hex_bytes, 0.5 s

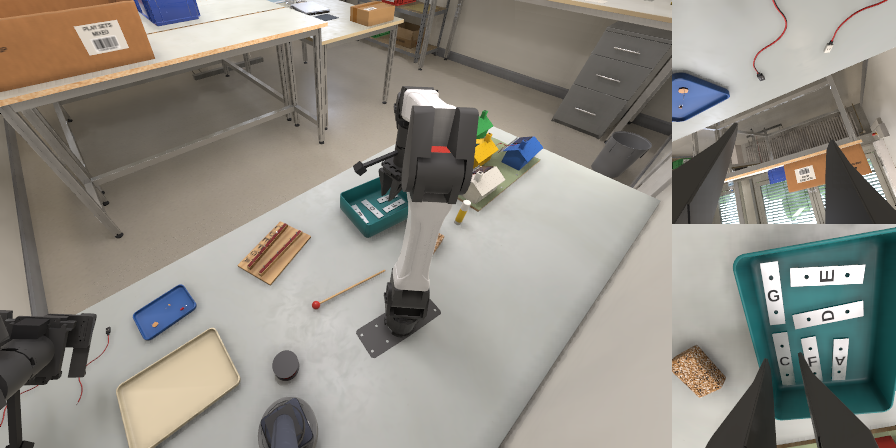R 139 535 573, 2 100 -2, -56 3 83, 25. L -487 527 159, -37 67 64, -91 -39 -12, 75. Camera 643, 0 75 66, 100 0 0

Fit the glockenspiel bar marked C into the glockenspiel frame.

6AB7A1AAC9375D98A7ABB800800800800800800000
